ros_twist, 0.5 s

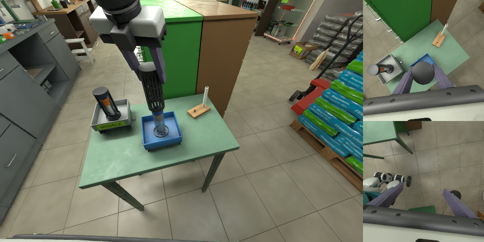R 251 -435 1111, 0 0 -100, 0 -100 0, 128. L 497 104 1146, 34 -7 -94, -20 -98 0, 57. Base. Camera 149 3 1344, 67 3 -74, 4 -100 0

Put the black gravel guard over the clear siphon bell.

right_twist: {linear: {x: 0.000, y: 0.000, z: 0.000}, angular: {x: 0.00, y: 0.00, z: 0.00}}
right_gripper: {position: 0.128}
left_twist: {linear: {x: 0.000, y: 0.001, z: -0.055}, angular: {x: 0.00, y: 0.00, z: 0.00}}
left_gripper: {position: 0.047}
cmd_vel: {linear: {x: 0.000, y: 0.000}, angular: {z: 0.000}}
